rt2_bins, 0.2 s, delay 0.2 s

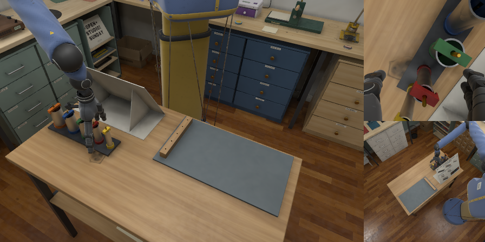R 519 -596 74, 0 -2 -100, -96 27 0, 152, tips 0 -92 177, 15 90 178, -15 90 178. Base. Camera 1317 -474 853, -68 22 -70, 28 96 3

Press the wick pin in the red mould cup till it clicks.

0 129 128 115 128 128 128 0 128 128 128 128 128 128 128 128 128 128 128 128
